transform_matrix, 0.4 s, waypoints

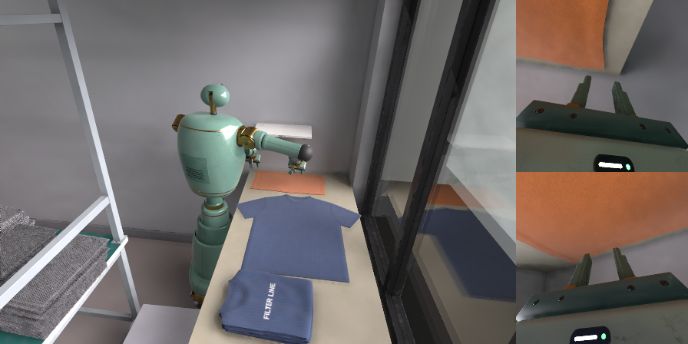R 430 -409 896, 57 7 -82, -13 99 0, 40. L 411 -81 883, 56 12 -82, -21 98 0, 39. Base. Camera -1350 -1007 1877, 79 40 -47, 46 -89 1
right matrix: -0.812 -0.126 0.570 0.430 -0.102 0.992 0.073 -0.409 -0.574 0.002 -0.819 0.896; gripper: 0.040
left matrix: -0.802 -0.207 0.560 0.411 -0.167 0.978 0.122 -0.081 -0.573 0.004 -0.819 0.883; gripper: 0.039
base: 0.000 0.000 0.000

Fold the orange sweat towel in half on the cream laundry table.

right matrix: -0.791 -0.239 0.563 0.553 -0.194 0.971 0.139 -0.496 -0.580 0.001 -0.814 0.868
left matrix: -0.785 -0.290 0.548 0.456 -0.237 0.957 0.167 -0.098 -0.572 0.001 -0.820 0.854
